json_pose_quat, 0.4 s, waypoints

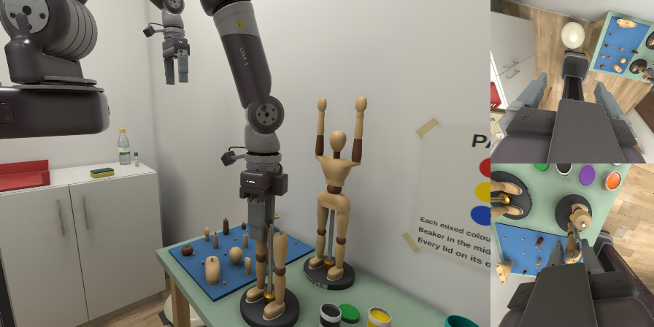R 345 -394 165, -1 -1 -100, -91 -41 2, 36. L 401 103 490, 0 0 -100, 0 -100 0, 94. Base. Camera 24 -757 400, 60 77 -21, 79 -61 0
{"right": {"position": [0.345, -0.394, 0.165], "rotation": [0.006, 0.839, -0.545, -0.005], "gripper": 0.036}, "left": {"position": [0.401, 0.103, 0.490], "rotation": [0.001, -1.000, 0.000, 0.001], "gripper": 0.094}, "base": [0.000, 0.000, 0.000]}

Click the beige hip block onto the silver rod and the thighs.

{"right": {"position": [0.331, -0.345, 0.180], "rotation": [0.005, 0.732, -0.682, -0.001], "gripper": 0.047}, "left": {"position": [0.400, 0.103, 0.490], "rotation": [0.000, -1.000, 0.000, 0.001]}}
